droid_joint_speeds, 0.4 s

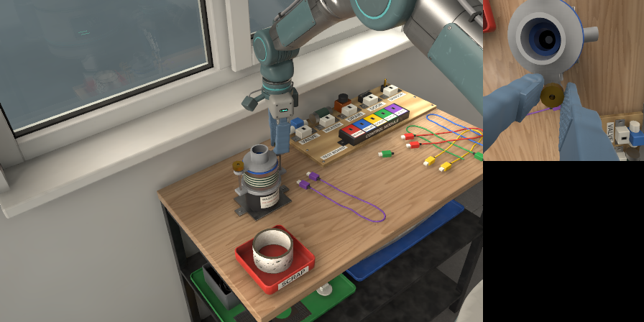R joints 7 60 68 1 52 108, 723 -87 148, 1 1 -100, 90 -43 1, 25. Torso joints 258. Camera 25 460 783, 67 -42 -61, -58 -81 -8

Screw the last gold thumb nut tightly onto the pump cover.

[0.03, -0.04, 0.08, 0.00, -0.04, 1.88, 1.00, 0.000]
